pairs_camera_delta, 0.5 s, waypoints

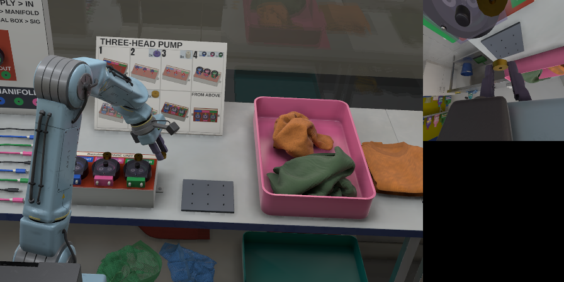R -141 38 1623, 38 80 47, 27 -58 77, 23. Camera 1177, 5 -79 -61

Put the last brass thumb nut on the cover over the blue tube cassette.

position x=-183 y=-18 z=+9 rotation rx=-0.1 ry=+0.0 rz=+0.2 grip=-23
